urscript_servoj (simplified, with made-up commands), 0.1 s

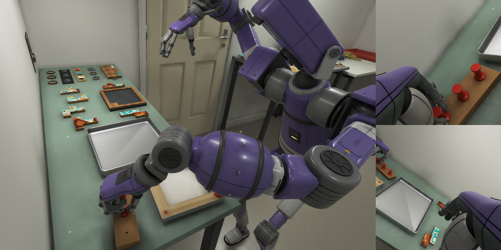R joints 71 126 -6 117 121 -70 20, 372 -362 277, 0 0 -100, 100 0 0, 96, tips 15 -12 123, 21 106 124, 4 106 125, -13 107 122. L joints 121 14 -78 55 73 -61 13, 719 17 39, 0 0 -100, -88 48 0, 10, tips 15 -32 124, 24 -58 125, 6 -58 125, -10 -40 66. Torso joints 300. Base. Camera 794 345 481, -49 -69 -53, -85 52 10
right: servoj([1.2418, 2.1971, -0.0962, 2.0451, 2.1107, -1.2200, 0.3478])
right: rq_move(0)
right: set_thumb([0.015, -0.012, 0.123])
right: set_index([0.021, 0.106, 0.124])
right: set_middle([0.004, 0.106, 0.125])
right: set_ring([-0.013, 0.107, 0.122])
left: servoj([2.1122, 0.2508, -1.3670, 0.9649, 1.2744, -1.0592, 0.2270])
left: rq_move(227)
left: set_thumb([0.015, -0.032, 0.124])
left: set_index([0.024, -0.058, 0.125])
left: set_middle([0.006, -0.058, 0.125])
left: set_ring([-0.010, -0.040, 0.066])
set_torso([0.300])
set_base([0.000, 0.000, 0.0000])

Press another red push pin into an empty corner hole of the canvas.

left: rq_move(240)
left: set_thumb([0.015, -0.036, 0.124])
left: set_index([0.024, -0.056, 0.125])
left: set_middle([0.006, -0.056, 0.125])
